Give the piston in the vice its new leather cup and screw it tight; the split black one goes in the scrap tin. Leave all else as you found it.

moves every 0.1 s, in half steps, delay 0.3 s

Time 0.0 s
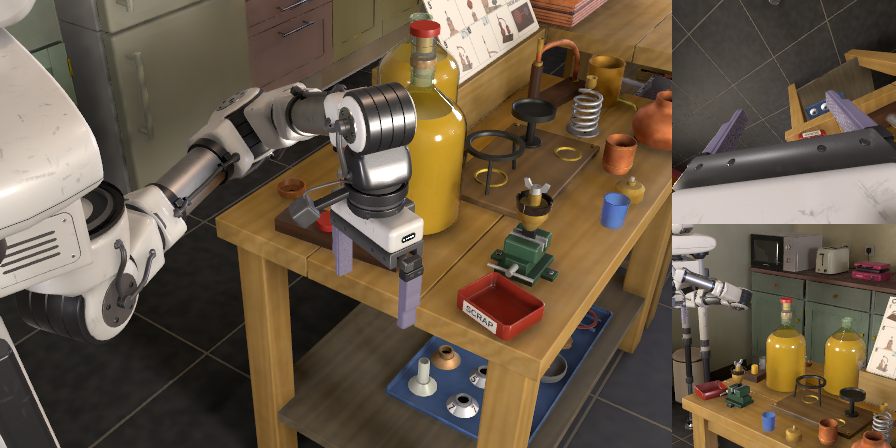C534 R507644429501600499442501582110e465623500

hold
B505501506
B518503520
B534505536
B545507547
B546508549
B538507541
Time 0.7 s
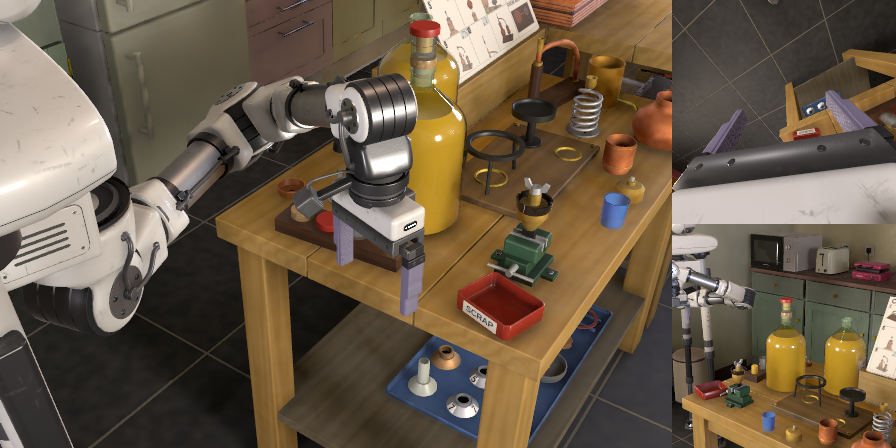C534 R509644437501600500439501579110e464623505

B523504525
hold
hold
hold
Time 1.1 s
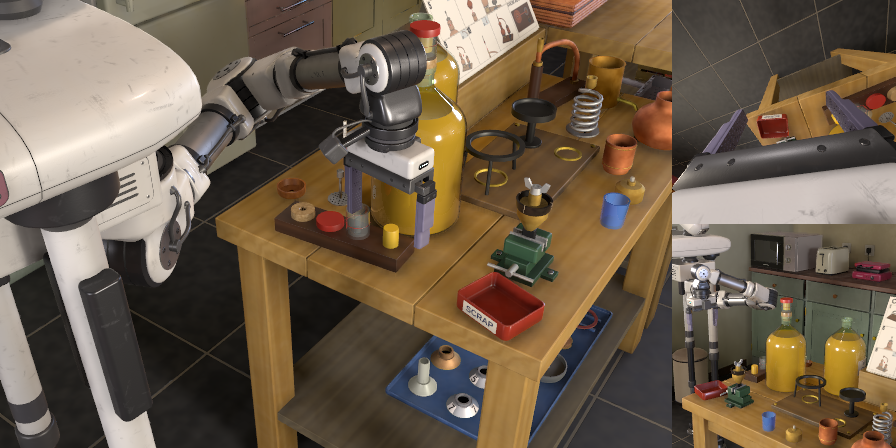C534 R514645468501600499429501571110e460623529

hold
hold
hold
R518500513500508500460e494488501
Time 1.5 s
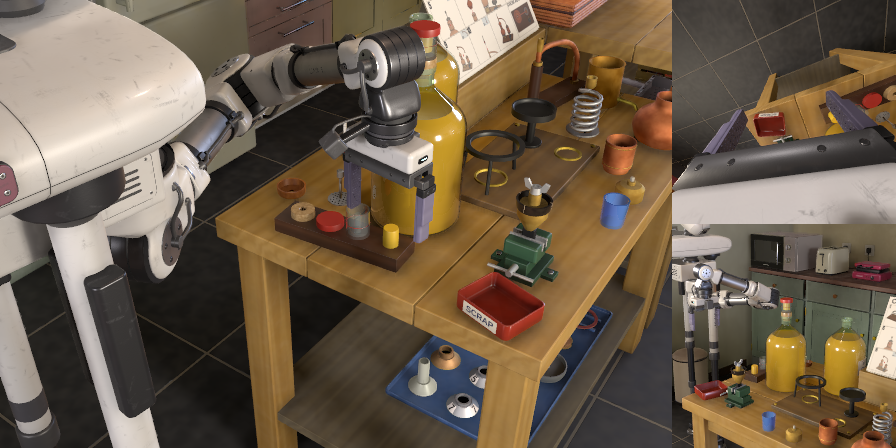C534 R513644469501600499429501570110e459623532

R541500528500518500460e492472499
R559498540500528500460e491454495
R570496548500532500460e491438491
R575496553500534500468e496428484
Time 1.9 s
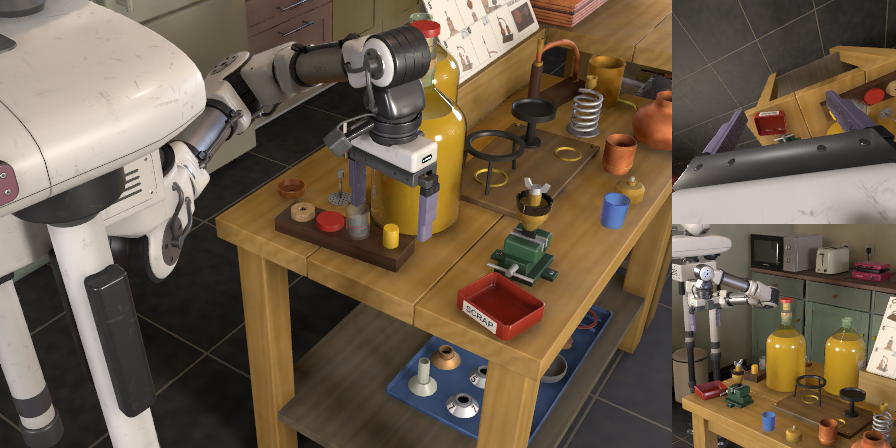C534 R516644471501600500432501573110e459622532

R575496555500536500500e503434481
R575496553500536498500e522466483
R577496553500534498500e538496486
R577498553500534498500
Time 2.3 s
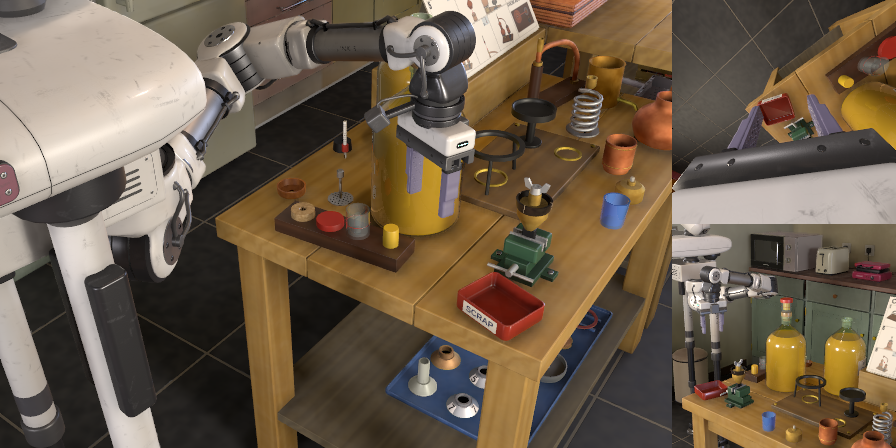C534 R531644481500600499452500587060e458610530

R577498553502536498500
R575498553502536500500
R575496553500536500500e555504475
R577496551500536498500e556500471
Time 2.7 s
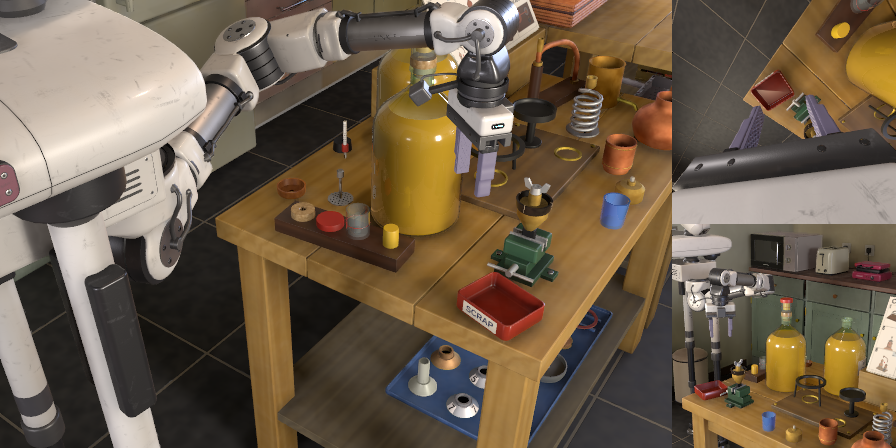C534 R548643493500600499476501597060e465607526

R577498551502534498500e558502467
R568500546502532500500e557504465
R556504538502528500500e549502466
R536510523500516498500
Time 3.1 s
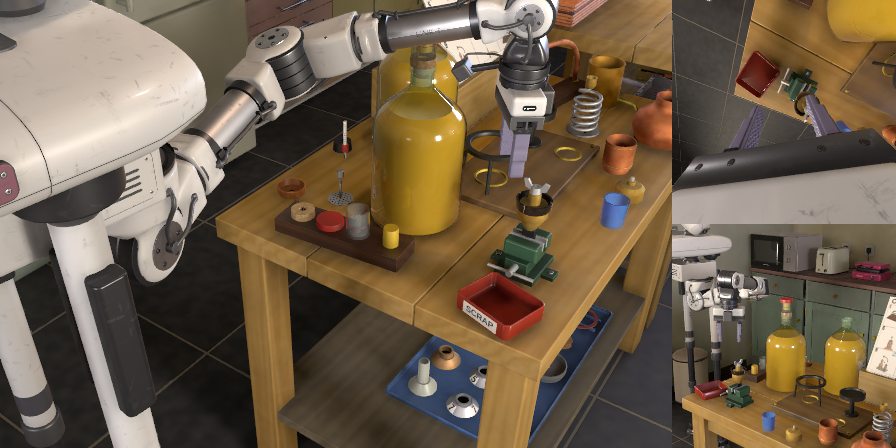C534 R564642504500600499502501600060e477608521

R516516510500506498500
R505514503
R502510502
hold
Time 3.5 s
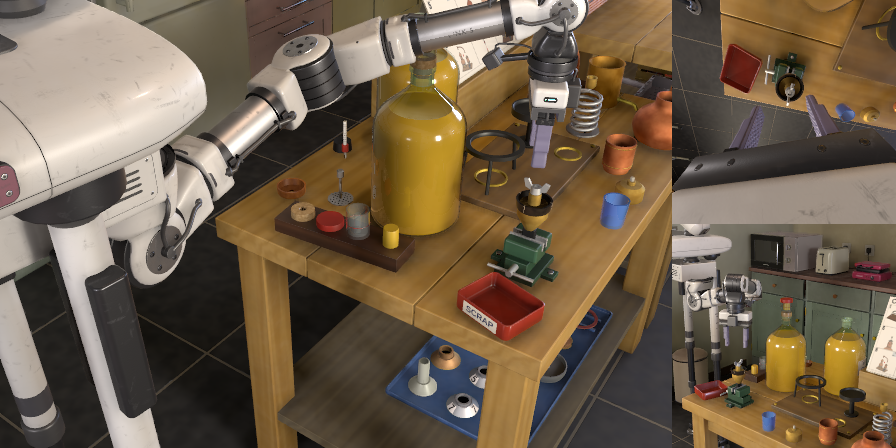C534 R574643511500600499518501598060e487609515

R502502500
hold
hold
hold
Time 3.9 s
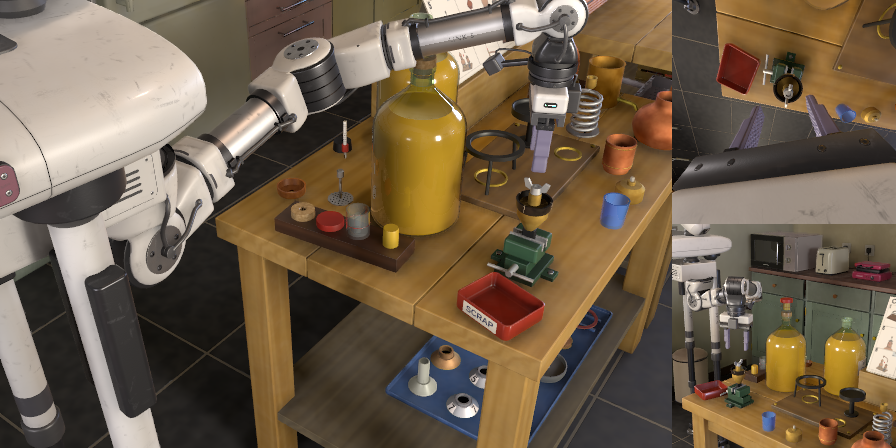C534 R575645512500600500519500598060e487610515

hold
hold
R500500498
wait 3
R505518503500500500469
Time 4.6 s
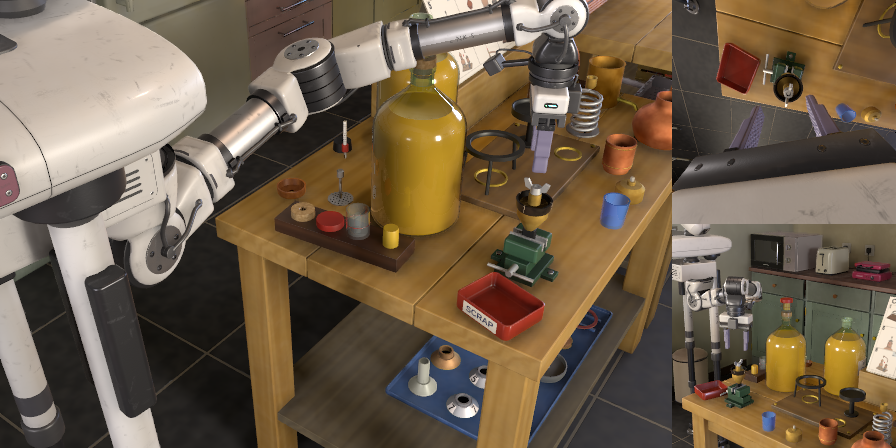C534 R575645511500600500519500598060e487610515

R507534507500498500500
R509540507
R507536505500498500500
R503530504
R500528502
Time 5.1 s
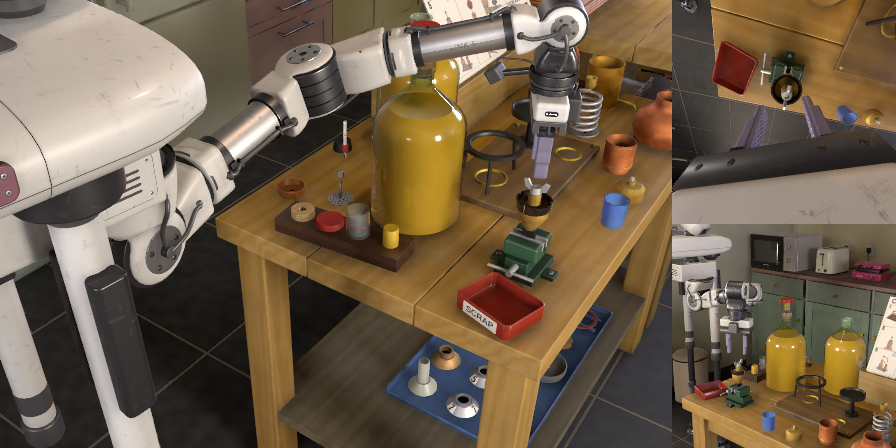C534 R576650512500600500518500598043e488612515

R500524500
R500522500e499504504
hold
R500504500
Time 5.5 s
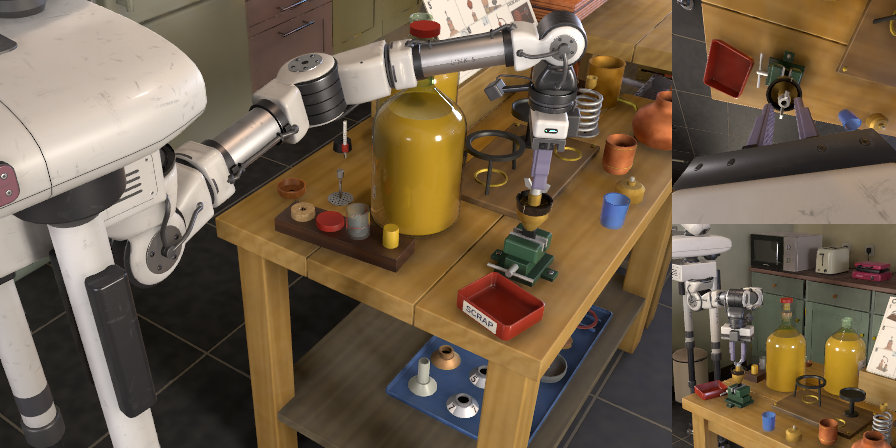C534 R577656513500600500517500598029e488616516

hold
hold
R500500500500470500500
R500500500502442500500
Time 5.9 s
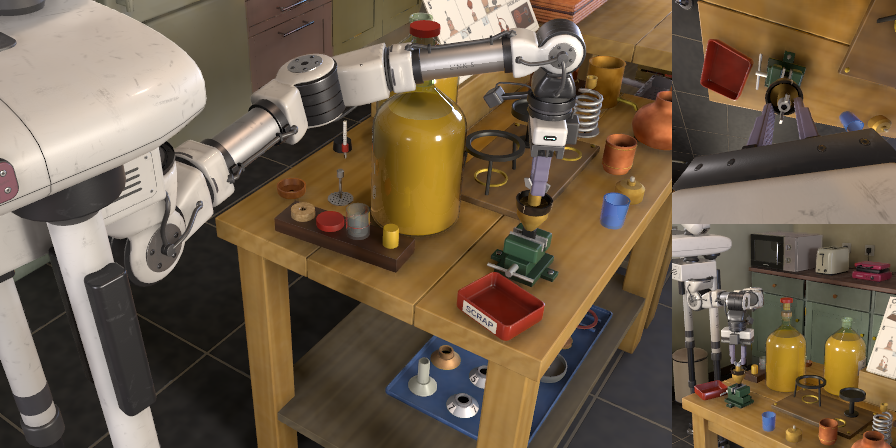C534 R577659513500600500517500598029e487617517

R500500500500432502500e501492496
R500498500500428500500
R500498500500414500500
R500498500500398500497
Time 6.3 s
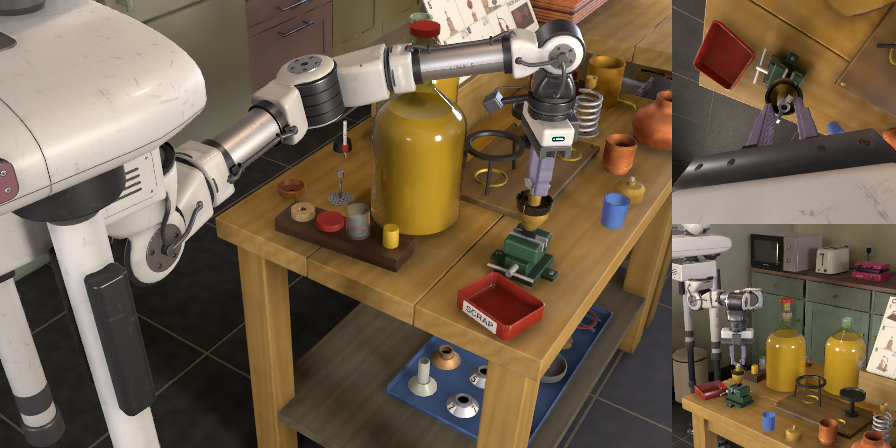C534 R577659513500600500490500599029e487617517

R500500500500392500496e500494500
R500500500500398500527
R500500500500436500500
R500500498500476500500
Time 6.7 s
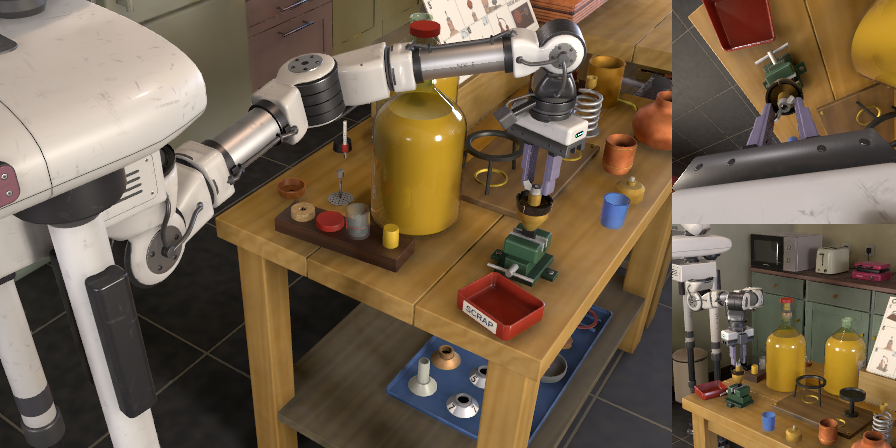C534 R577659513500600500429500571029e487617516

hold
hold
hold
hold
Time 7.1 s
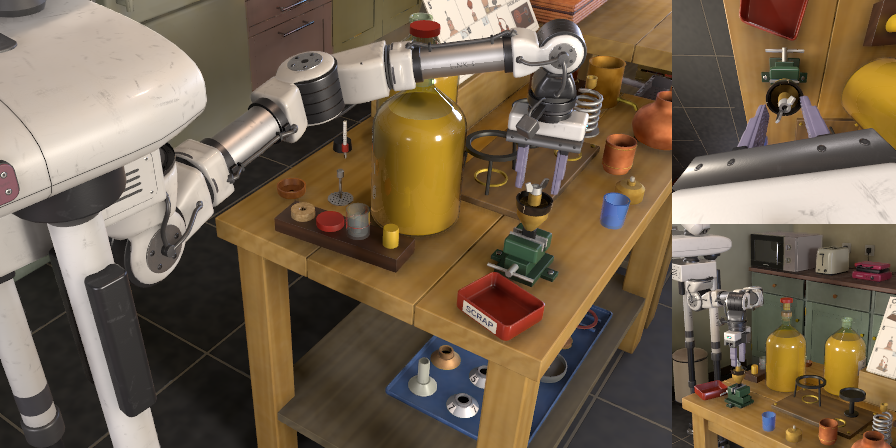C534 R577659513500600500408500538052e487616516

hold
R506498475500506500500
R515496451500510500500
R522496448500512500500e527490478
R529498463500512500500
R536498484500512500500
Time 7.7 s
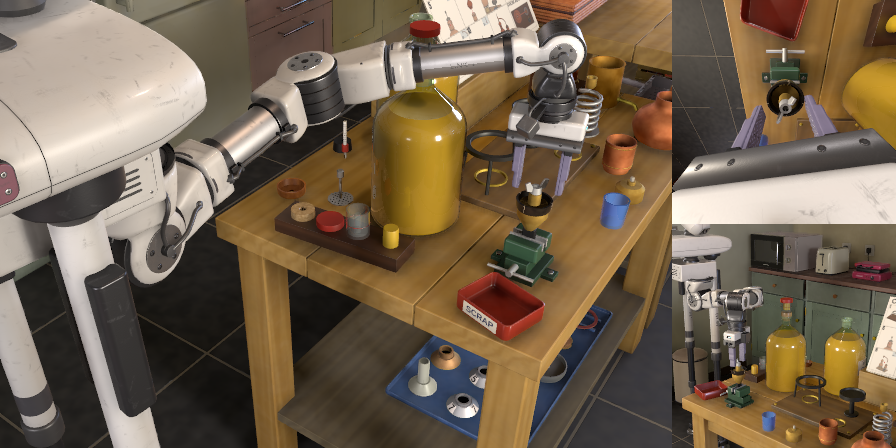C534 R577659511500600500408500540056e488616516

R541500502500512500500
R538500523500512500500
R528500538500512498500
R511500545500512498500
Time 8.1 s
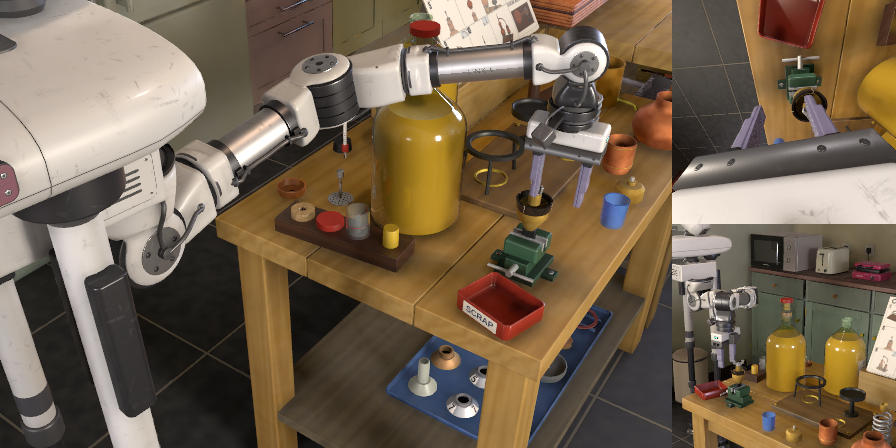C534 R583658503500600500412500548056e494615510

R494500543500512500500
R477500532502512500500
R464500518502512500500
R456500501502510500500e452494544
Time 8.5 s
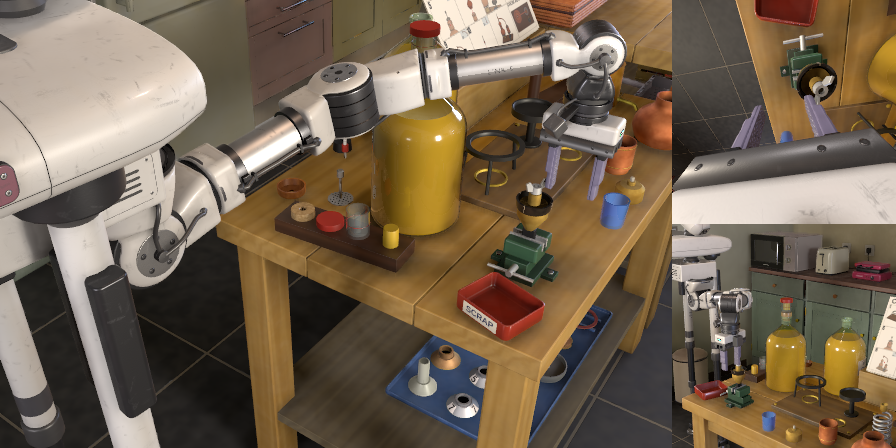C534 R589658509500600499417500556056e500616505

R455500481500510500500e454496541
R460500464500512502500e462498530
R474500451498512502500e478500515
R495500452498512500500e500500500
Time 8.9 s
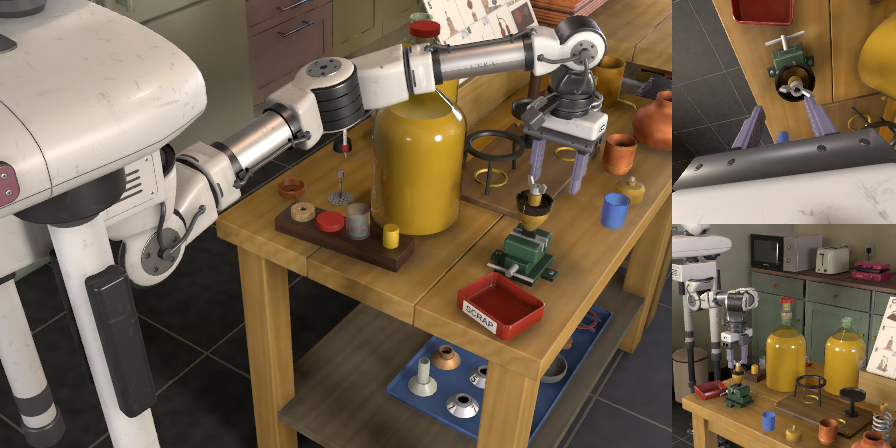C534 R582658513500600500422500562056e493615512

R512500460500512500500e516500487
R528500473500512500500e533496475
R541500490500512500500
R544500511500510500500
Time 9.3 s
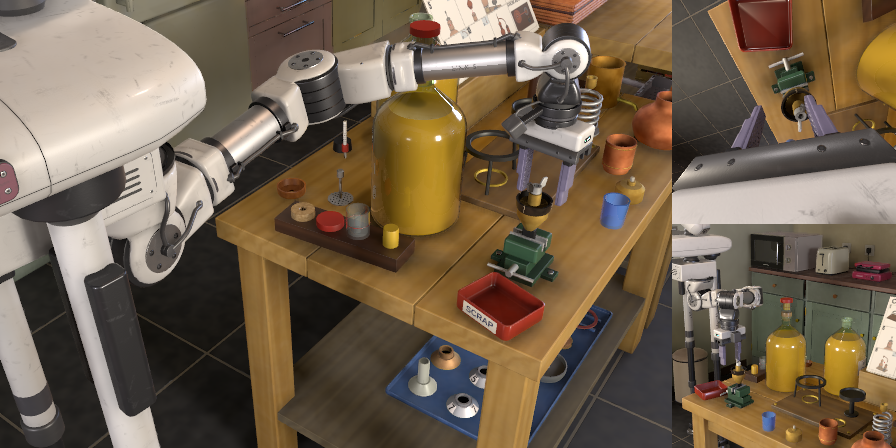C534 R576658506500600500427500568056e488615516

R540500526500512500500
R526500537500512498500
R506500542500512498500
R486498539500512500500
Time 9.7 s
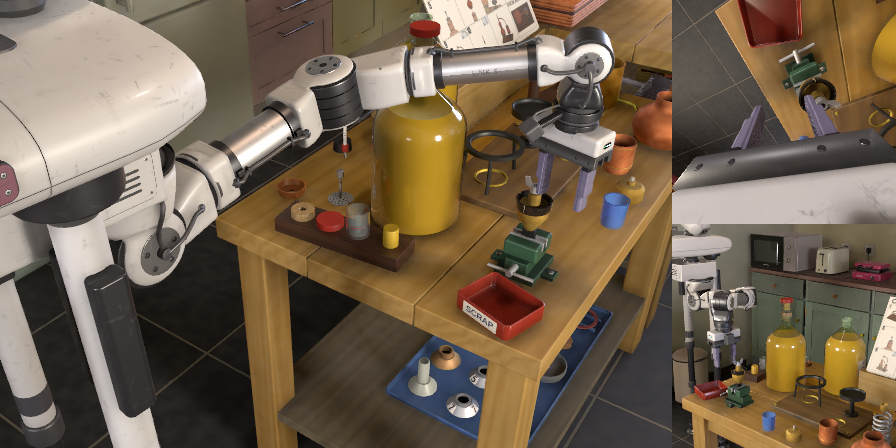C534 R584658502500600500434500575056e495615509

R470500529500510500500
R457500513502510500500
R449500496502512500500e450496544
R452500477500512502500e453496536
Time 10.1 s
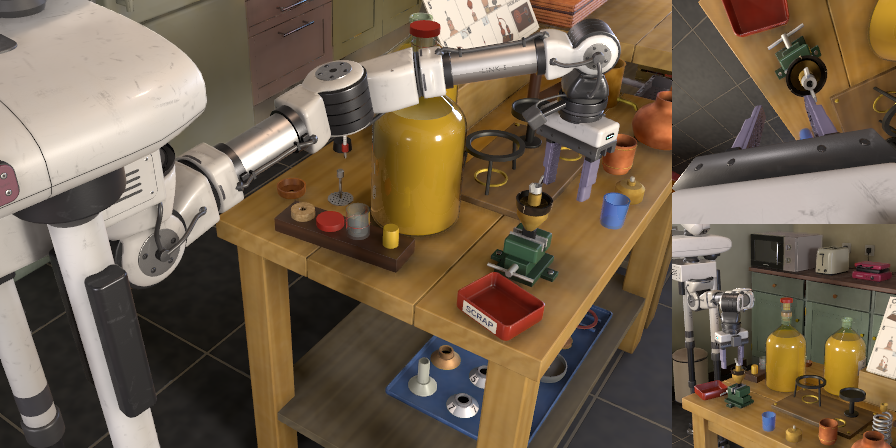C534 R587658509500600500440500580055e497616508

R460500464500512502500e469494523
R481500454500512500500
R500498458498512500500
R521498466498510502500
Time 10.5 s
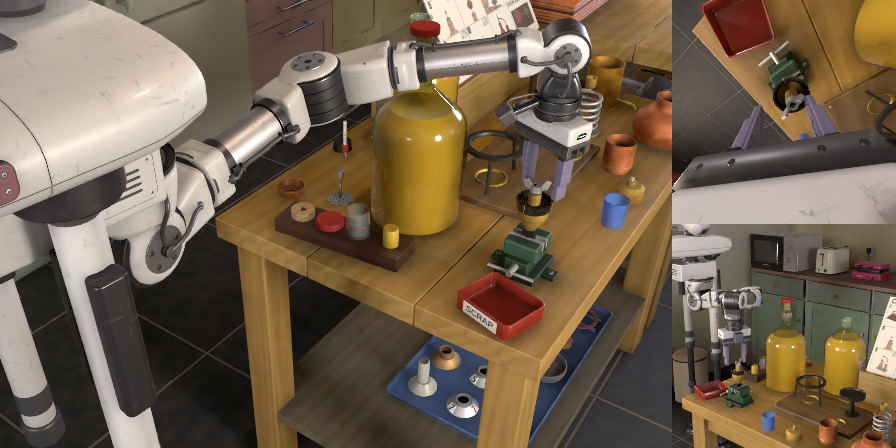C534 R577658510500600500448500585056e488616516

R537500476500510500500
R546500495500512500500
R545500513500512500500
R535500529500512498500
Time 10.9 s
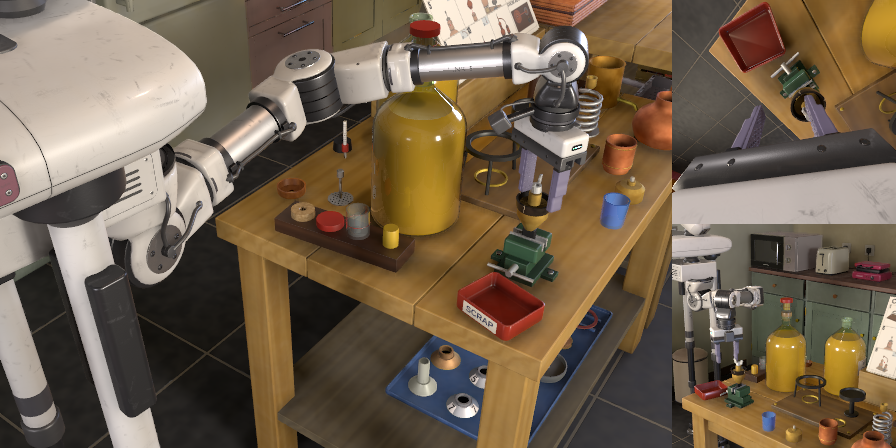C534 R576658502500600500455500590056e488615516

R520500537500512498500
R500498538500512500500
R481500535500512500500e478492517
R461500526502512500500e457496537
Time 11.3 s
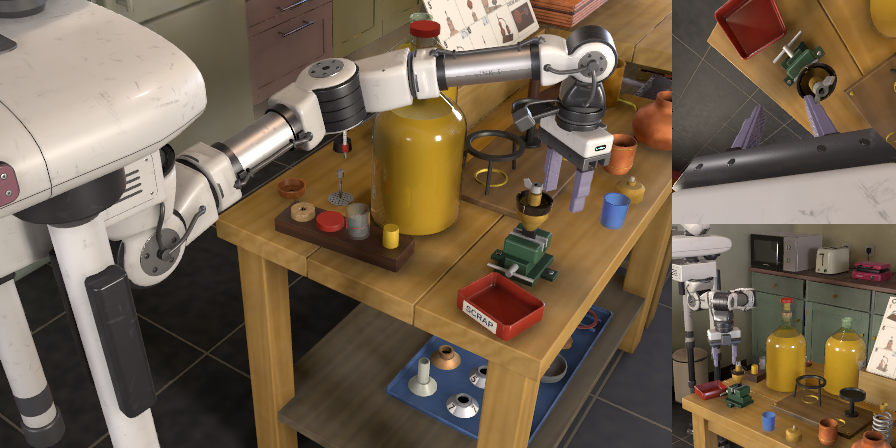C534 R584658503500600500464500593056e496616509

R449500512502512500500e448502544
R446500492500510500500e449500540
R450500477500510502500e458498531
R466498465500512502500e476496516
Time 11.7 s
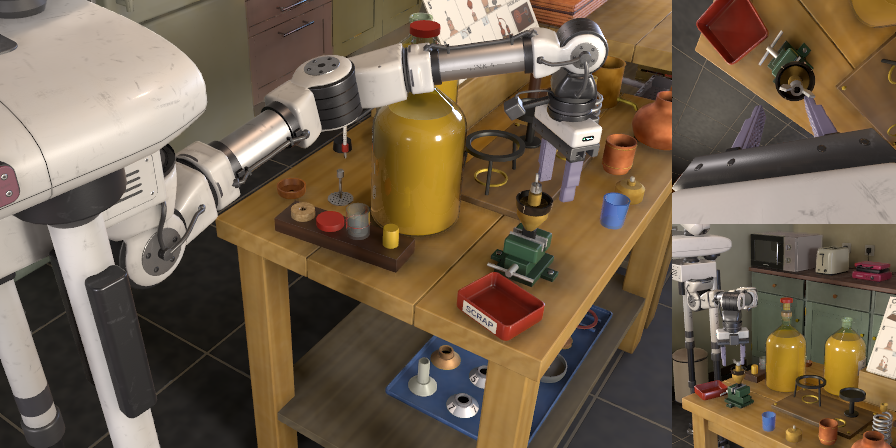C534 R581658510500600500472500596056e492615512

R488498459498512500500
R510500462498512500500
R527500468500512500500
R542500482500512500500
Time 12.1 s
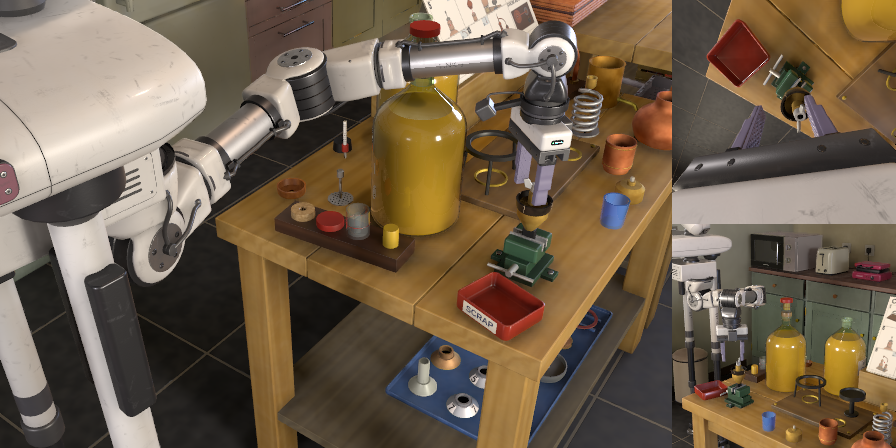C534 R572657506500600501480499598056e483615519

R548500497498512500500
R543500516498512500500
R531500530500510500500
R510500537502510500500
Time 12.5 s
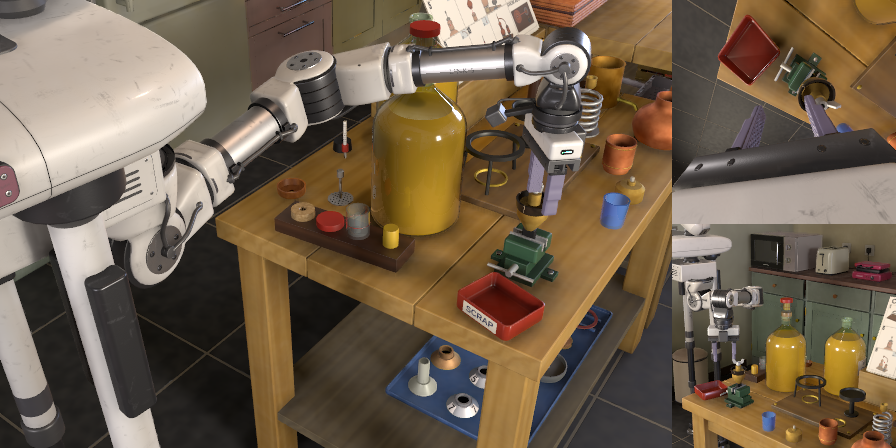C534 R575657500500600501488499599056e489616515

R490500540502512500500
R469500535500512500500e466492527
R458500529500508500500e455492535
R470500527502490500500
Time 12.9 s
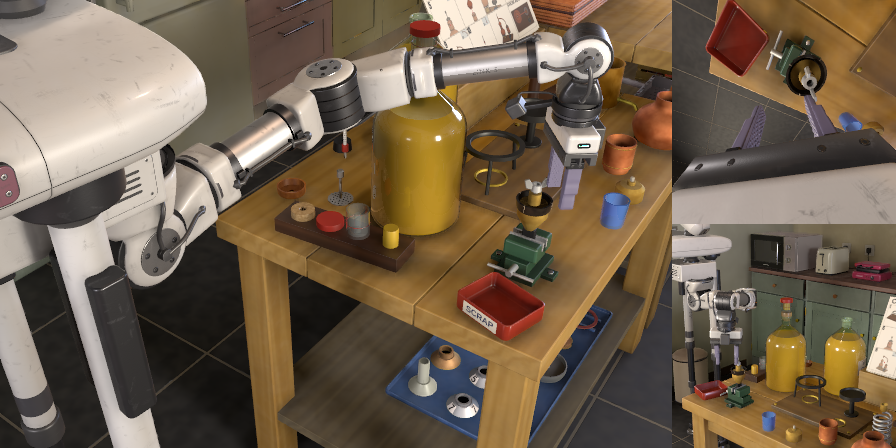C534 R583657504500600500496500600056e494616510

R487500524500472500500
R498500514500464500500
R499500504500464500500
R500500500500478500500
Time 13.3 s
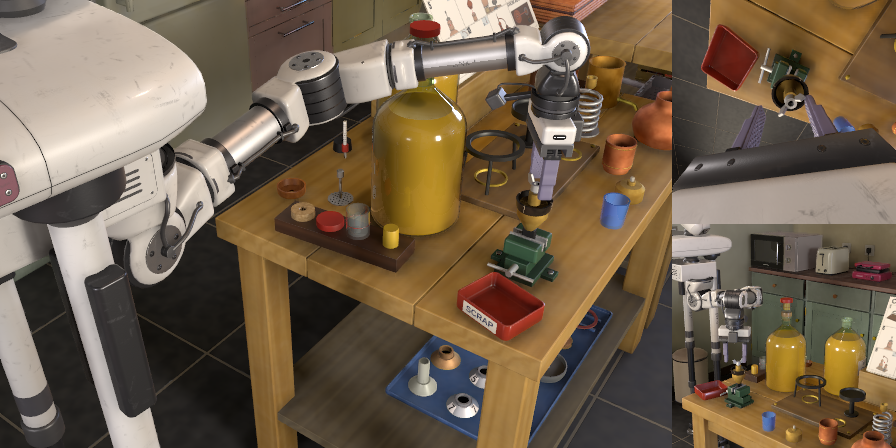C534 R576657511500600500500500600056e488615516

R500500500500492500500
hold
hold
R500500500500468500500
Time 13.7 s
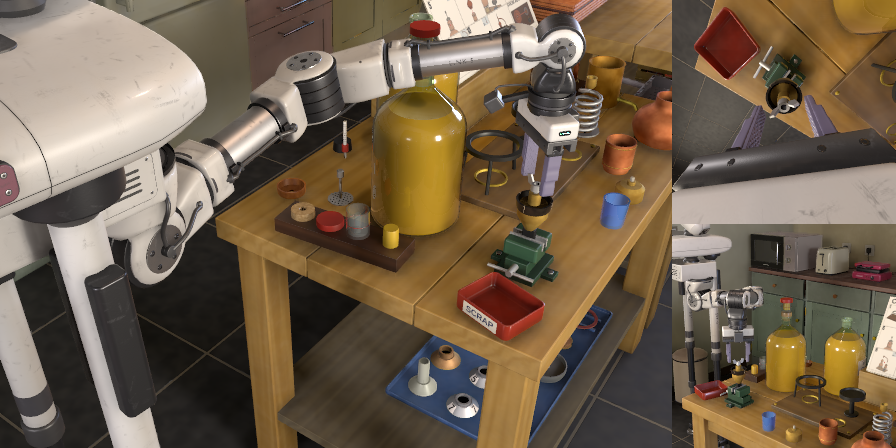C534 R576657513500600500477500597056e487616516

R500500500500440500485
R500500500500456500500e500494500
R500500500500484500500
hold
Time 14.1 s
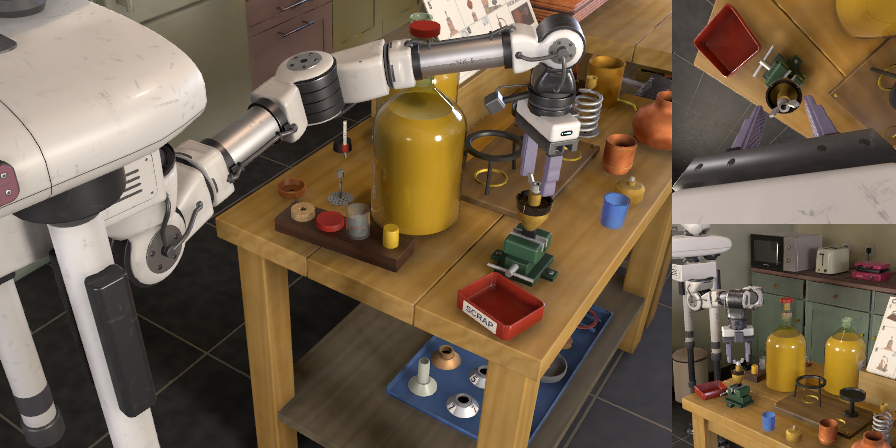C534 R576657513500600500468500595056e487616516

hold
hold
R500500500500494500500
R500500500500464502497
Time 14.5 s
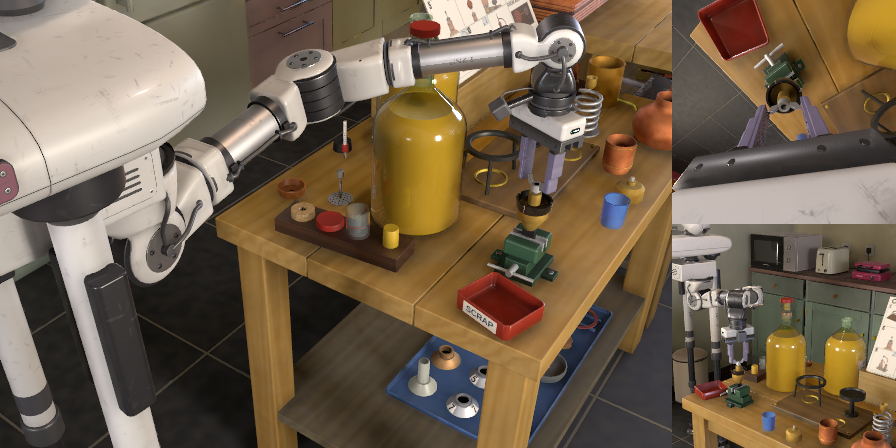C534 R576657513500600500449500586043e487615516

R500500500500432502500
R500500500502416500500e498490498
R500500500502412500500
R500500500500410500500
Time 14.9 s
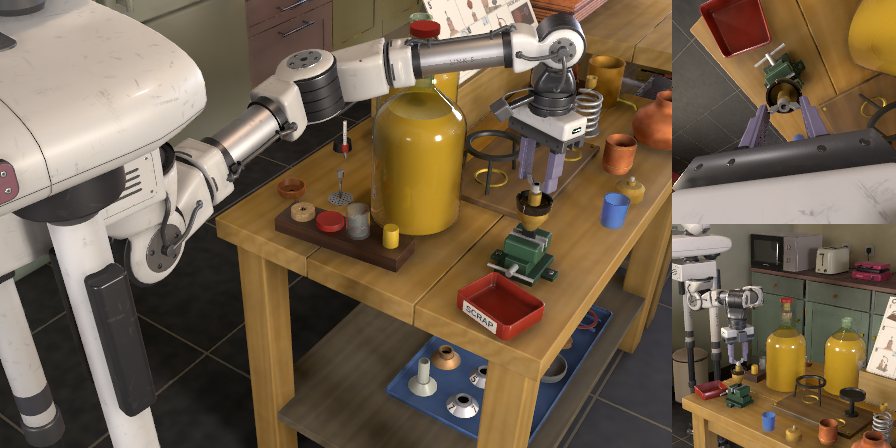C534 R576657513500600500445500583043e487615516

R500500500500410500500
R498500502502412500500e498492500
R500500500500418500500
R500500500500448500500
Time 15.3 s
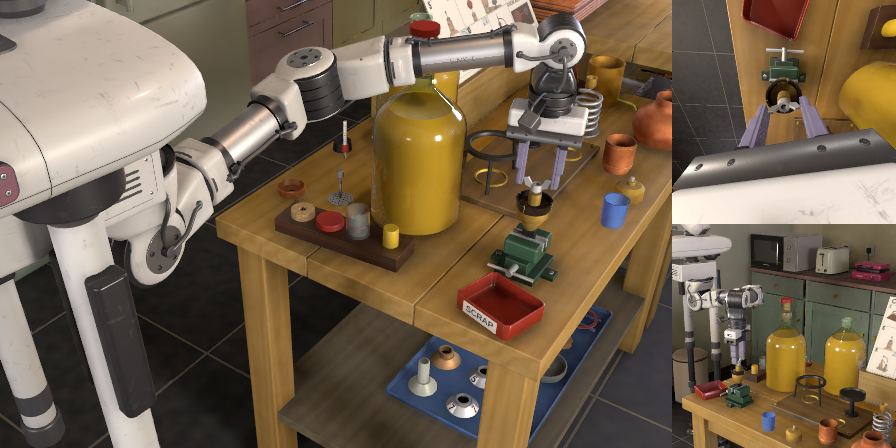C534 R576657513500600500404500527043e487614516

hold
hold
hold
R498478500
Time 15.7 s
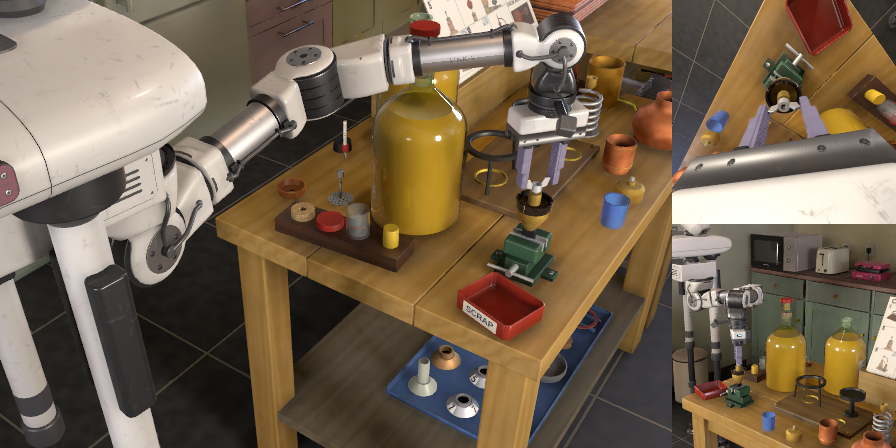C534 R576657513500600500404500473043e487613516

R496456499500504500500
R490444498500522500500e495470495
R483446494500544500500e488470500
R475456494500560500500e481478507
